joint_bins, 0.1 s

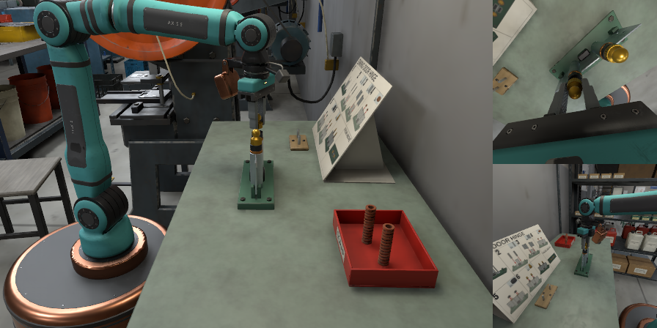R joints 15 -4 101 0 83 -166, 595 -143 167, 0 0 -100, -49 -87 0, 27. Camera 609 -1116 498, -4 91 -42, 100 4 -2

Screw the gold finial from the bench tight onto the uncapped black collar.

128 128 129 128 127 128 0
